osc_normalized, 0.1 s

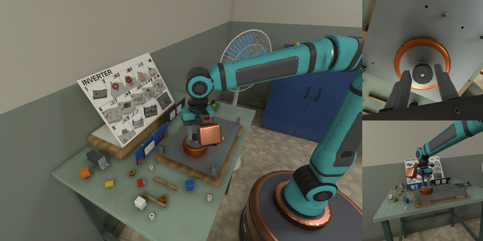R 449 419 927, 0 0 -100, -50 -87 0, 38. Base. Camera 77 818 1385, 62 -53 -58, -66 -75 -1

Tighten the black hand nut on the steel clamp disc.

[0.000, 0.000, 0.000, 0.001, -0.002, 0.272, 0.31, 0.000, 0.000, 0.000]
